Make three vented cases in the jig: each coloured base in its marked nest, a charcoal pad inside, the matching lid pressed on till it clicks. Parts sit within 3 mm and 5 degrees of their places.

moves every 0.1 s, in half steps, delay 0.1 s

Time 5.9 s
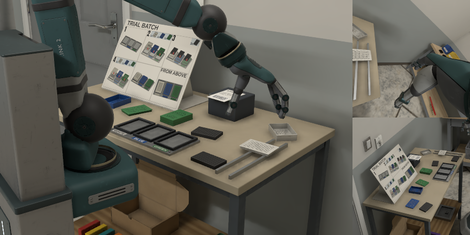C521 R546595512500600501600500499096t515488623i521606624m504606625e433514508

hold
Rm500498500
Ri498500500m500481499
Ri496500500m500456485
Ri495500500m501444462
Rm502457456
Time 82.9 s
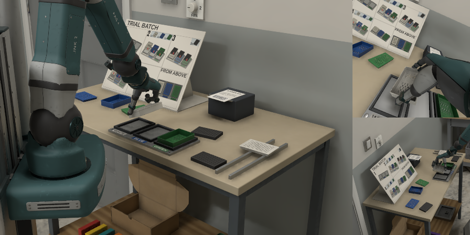C521 R473626610481593531573492568065t515492624i515601625m506543569e442515518

R465500508
R483500505500496500500
hold
hold
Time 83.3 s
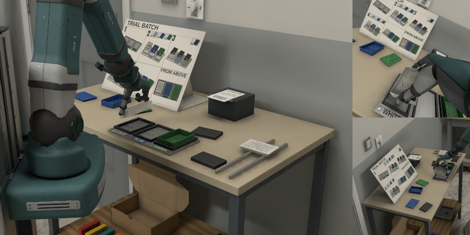C521 R467626611481594529568491573065t515492624i515601625m506543569e440515517

hold
hold
R498518499502500501500
R498536499504502501500
R500536500
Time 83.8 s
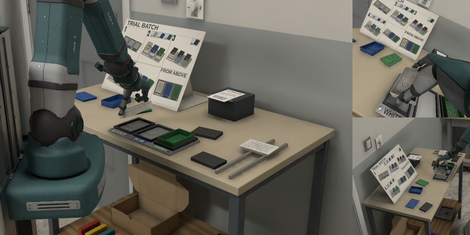C521 R467628611480593530568491573065t515492624i515601625m506543569e440515519

R500526500
R494512498502500501500
R490504500
R488500499502500501500
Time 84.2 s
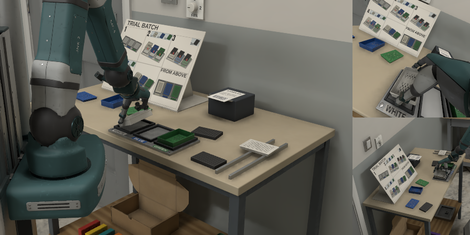C521 R466633611480593532568490572065t515492624i515601625m506543569e442517524

R488500499500500503500
R493504502495500503500
R499510504489500504500
R504512501489500504500
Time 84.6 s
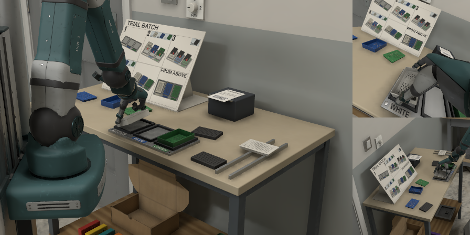C521 R464634611478593530569493572065t514493624i515601625m506543569e442517524

R505514497490500503500t502505501m500500499
R507514495494500501500
R507512495
R509512495498500499500
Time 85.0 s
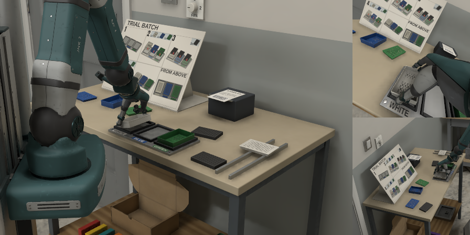C521 R465636611477594525569498573065t515493624i515602625m506543568e443517526

R511510496497500498500
R510506497
R504502498
hold
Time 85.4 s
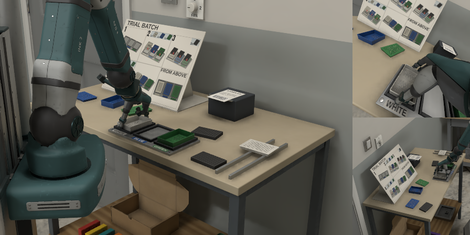C521 R467638610478595523569498573065t517492624i515601625m506543568e444518527

hold
Rt500503501i500497501
Rt500501500i500499500
R501500498t500498500i500502500
Rt500496499i500503499
Rt500495499i500505498m500500502
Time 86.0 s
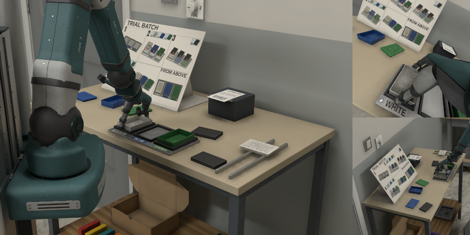C521 R467638610478595523569498573067t517491624i516602625m506543568e444518527

Rt499497499m500500504
Rt499499500m500500505
Ri499500500
Rm500500502
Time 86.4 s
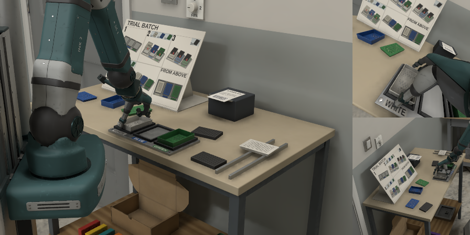C521 R467638610478595523569498573073t516487623i516606623m506543572e444518527

Rm500500501
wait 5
R500498500
hold
hold
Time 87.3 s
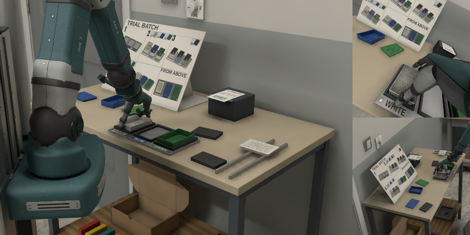C521 R467638610478595523569498573072t516487623i515606624m506543574e444518527

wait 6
R499476502
R497454508
R487454533500498503500
R478468567502496504500
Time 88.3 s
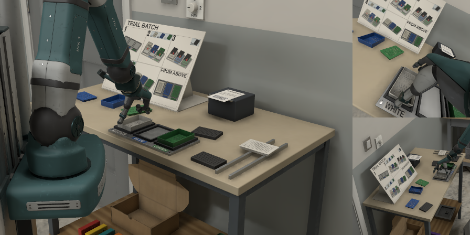C521 R466632611477595523569499573072t516487623i515606624m506543574e442516523

R472482587503494505500
R466488591503494505500
R466494591505496507500
R465498592505496507500
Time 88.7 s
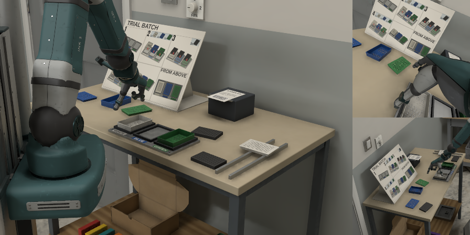C521 R460628630472593524566500576072t516487623i515606624m506543574e442520533

R465500592505496507500
R465498592506496505500
R467500594506498505500
R468502592506498505500
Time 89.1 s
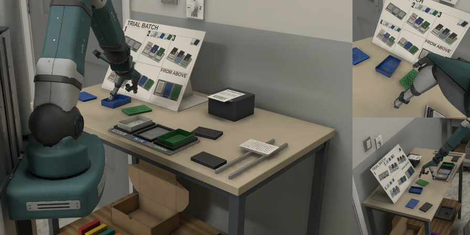C521 R453627650468591526563500577072t516487623i515606624m506543574e442527546

R469500585506498505500
R472500577506498505500
R478500559
R486500540503500502500
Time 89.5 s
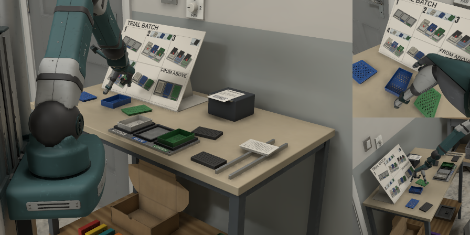C521 R447628666465589528562500578072t516487623i515606624m506543574e441533554

R492498519504500501500
R497500508
hold
R500500500
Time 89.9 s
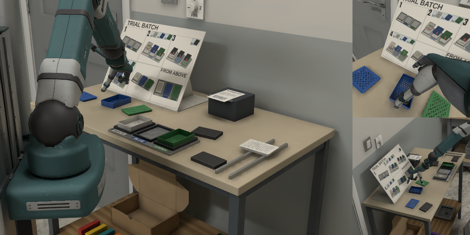C521 R445628672464588529562499579072t516487623i515606624m506543574e440536558

hold
hold
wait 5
R500520500
R501538498
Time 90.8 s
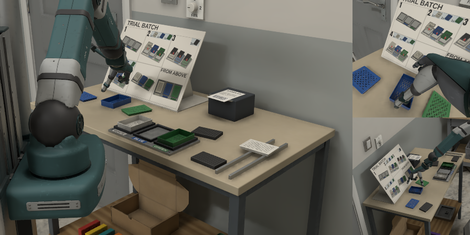C521 R445628672464588530562499578072t516487623i515606624m506543574e440536558

R501546498
R500542497
R498534499
R500526500
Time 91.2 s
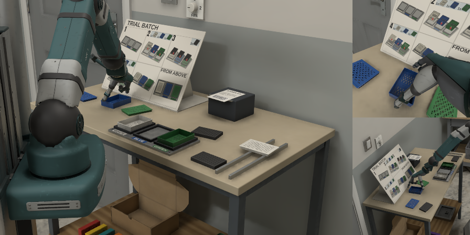C521 R445637672464588530562499578072t516487623i515606624m506543574e441539561

R500516500
hold
hold
Rt499507502i500490502
hold
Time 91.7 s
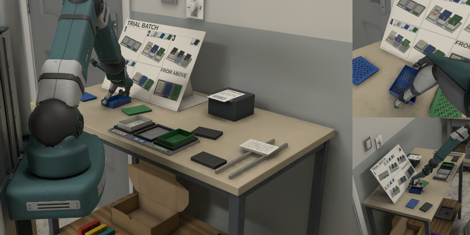C521 R445640672464588530562499578072t516487623i515606624m506543574e441541563

Ri500491501
Ri500496501
Rt500505502i500495502m500500498
Rm500500497
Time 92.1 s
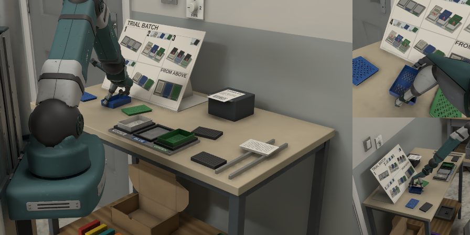C521 R445640672464588530562499578066t515490624i515599625m506543574e441541563

Rm500500497
Rt501506502m500500497
hold
hold
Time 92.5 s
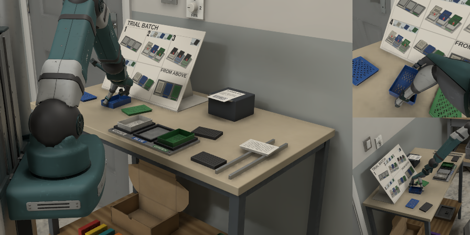C521 R445640672464588530562499578067t515490623i515600625m506543570e441541563

R500498500
R500496500
R500496500
R500496500
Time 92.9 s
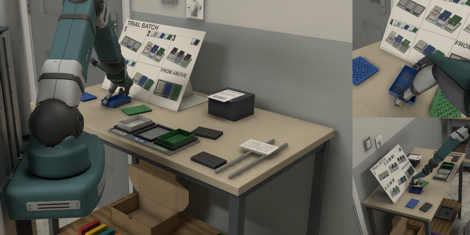C521 R445640672464588530562499578067t516490624i515600625m506543569e441541563

R500496500
R500494500
R500482500
R501466498
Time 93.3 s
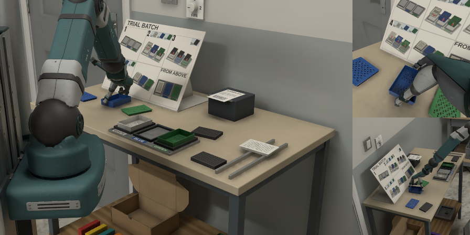C521 R445639672464588530562499578067t516490624i515600625m506543569e441541562

R504444488498500499500
R513432474497500498500
R527442447495500496500
R538464423493500492500
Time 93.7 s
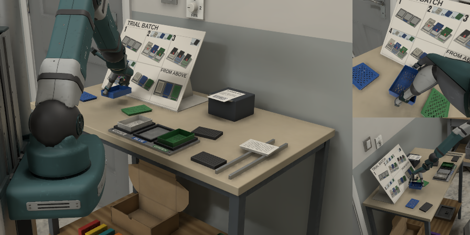C521 R447628669465589529562499578067t516490624i515600625m506543569e441535556

R544478412495500491500
R545486408495500491500
R547492405496498489500
R547494405498498486500
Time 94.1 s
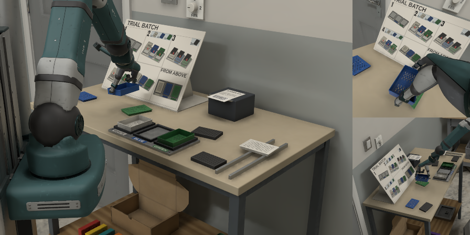C521 R457622648471592526562498578067t516490624i515600625m506543569e442523539

R547498405498498486500
R547500405500500484500
R550502404500502484500
R550506404498504486500t499505501m500500499
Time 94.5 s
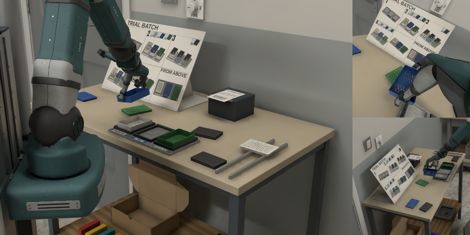C521 R466622631480594526561491579067t516490624i515600625m506543569e442518528

R549510406496506489500
R549512406492508491500
R548516410491508493500
R546518416489510494500
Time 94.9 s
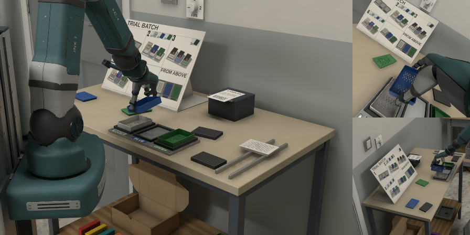C521 R476623610489596525563488576066t515491624i515600625m506543568e441515516

R537514435490508497500
R526510454493506499500
R516506477496504499500
R507504491
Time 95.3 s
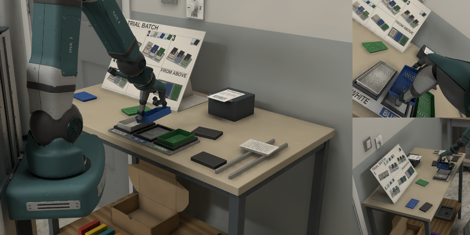C521 R483626596493598519568491573066t515491624i515600625m506543568e440514511

R505502497
hold
hold
hold
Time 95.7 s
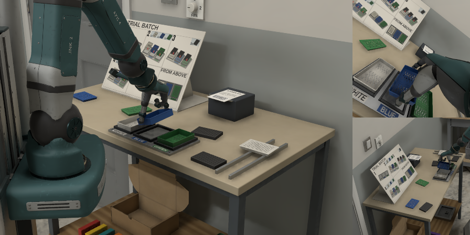C521 R484627595493598519568491573066t515491624i515600625m506543568e440514511

R504520498501500498500
R505538497504500495500
R504536498
R500524500
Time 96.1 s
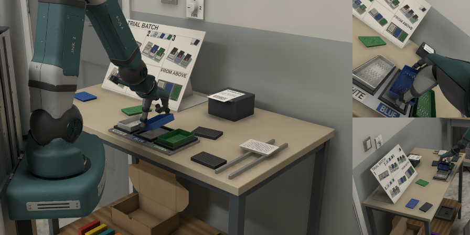C521 R485632595495598520568489573066t515491624i515600625m506543568e442514514

R494512498502500501500
R490504500
R487500500502500501500
R487500500500500503500
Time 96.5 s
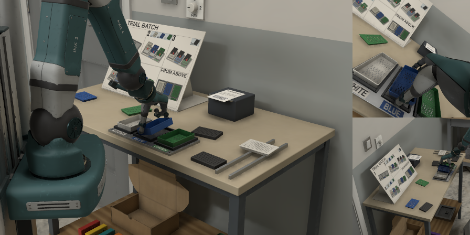C521 R483634595494598521568488573066t515491624i515600625m506543568e444515517

R493504502496500505500t501506502i500495501
R499508504491500505500
R503512502491500505500
R504512501492500504500
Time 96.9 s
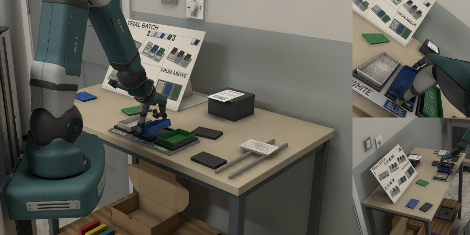C521 R482636595490598516568494573066t515491624i515600625m506543568e444515518

R504510498
R504508498
R507508498498500499500
R510510497
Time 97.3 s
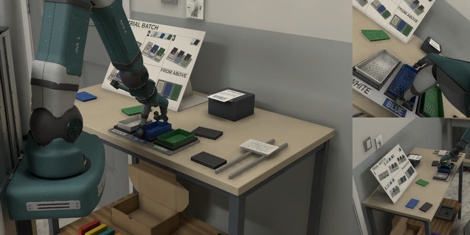C521 R483638595490599514568497573066t515490624i514600625m506543568e445516520

R510508497
hold
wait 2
R503502500t500503501i500498500
R503500500t500501500i500501500
